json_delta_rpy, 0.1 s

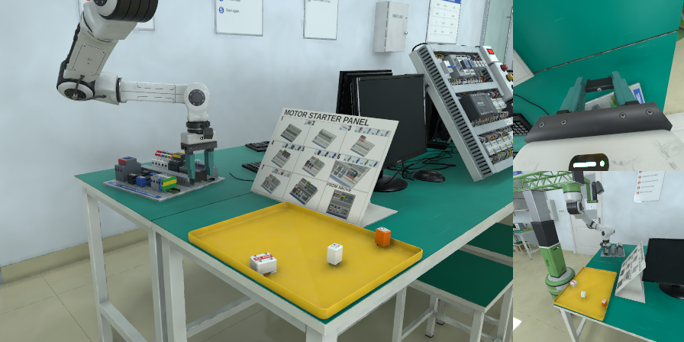R 572 111 95, 0 -1 -100, -100 8 0, 49. Base. Camera -68 -880 418, 63 73 -26, 75 -66 0

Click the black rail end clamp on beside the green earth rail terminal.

{"arm": {"position": {"x": -4.7, "y": 22.8, "z": -4.1}, "rotation": {"roll": 0.0, "pitch": 0.0, "yaw": 3.2}, "grip": 0.42}}
